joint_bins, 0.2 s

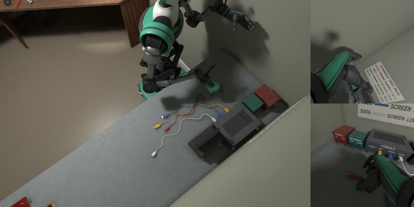R joints -7 33 -18 120 3 -60 80, 447 -190 56, 28 41 -87, 82 -57 -1, 19, tips 17 23 106, 17 71 107, 7 44 74, -10 40 65, -21 39 60. L joints 23 6 -23 136 5 -72 102, 476 9 436, 50 -86 -12, -85 -51 11, 96, tips 15 12 123, 21 -106 124, 4 -106 125, -13 -107 122, -28 -104 102. Torso joints 369. Base. Camera 324 -968 1465, -17 35 -92, 95 32 -6

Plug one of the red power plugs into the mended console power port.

130 124 124 123 124 129 129 50 128 128 128 128 128 128 128 128 128 128 128 128 128 128 128 128 128 128 128 128 128 128 255 128 128 128 128 128 128 128 128 128 128 128 128 128 128 128 128 128 128 128
